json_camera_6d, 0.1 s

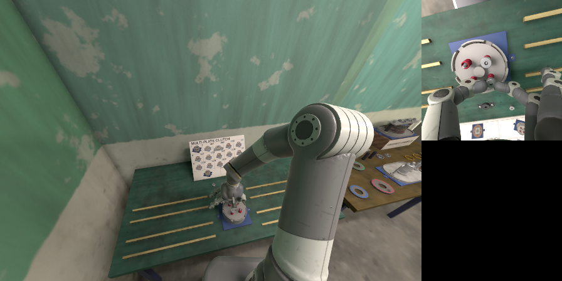R 106 342 803, 0 78 63, -100 -2 3, 13, tips 0 -20 158, 30 108 170, 0 16 161, -30 109 169. Base. Camera 865, 0 -78 -63
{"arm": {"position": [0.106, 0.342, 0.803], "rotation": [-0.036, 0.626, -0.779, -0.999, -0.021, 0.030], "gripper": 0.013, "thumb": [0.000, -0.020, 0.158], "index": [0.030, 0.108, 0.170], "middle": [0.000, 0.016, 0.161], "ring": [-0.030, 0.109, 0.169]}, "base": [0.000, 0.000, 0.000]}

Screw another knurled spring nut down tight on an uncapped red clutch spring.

{"arm": {"position": [0.107, 0.341, 0.804], "rotation": [-0.463, 0.555, -0.691, -0.886, -0.288, 0.363], "gripper": 0.000, "thumb": [0.000, 0.000, 0.145], "index": [0.030, 0.101, 0.173], "middle": [0.000, -0.014, 0.138], "ring": [-0.030, 0.101, 0.173]}, "base": [0.000, 0.000, 0.000]}
